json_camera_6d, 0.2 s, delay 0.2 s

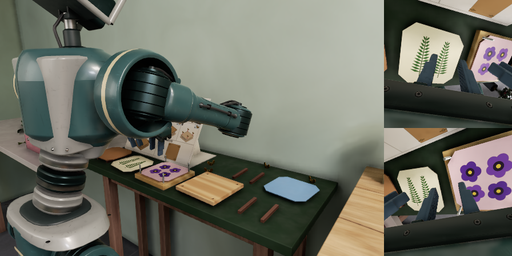R -137 82 1064, -10 84 53, 70 44 -56, 37. L -228 64 1144, 33 93 14, 69 -14 -71, 38. Base. Camera 434, -2 -97 -25
{"right": {"position": [-0.137, 0.082, 1.064], "rotation": [0.707, -0.321, 0.631, 0.701, 0.438, -0.563], "gripper": 0.037}, "left": {"position": [-0.228, 0.064, 1.144], "rotation": [0.640, -0.330, 0.694, 0.692, -0.144, -0.707], "gripper": 0.038}, "base": [0.000, 0.000, 0.000]}

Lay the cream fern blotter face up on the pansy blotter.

{"right": {"position": [-0.170, 0.084, 1.075], "rotation": [0.730, -0.314, 0.607, 0.678, 0.445, -0.584], "gripper": 0.037}, "left": {"position": [-0.257, 0.065, 1.160], "rotation": [0.665, -0.325, 0.673, 0.671, -0.137, -0.729], "gripper": 0.038}, "base": [0.000, 0.000, 0.000]}
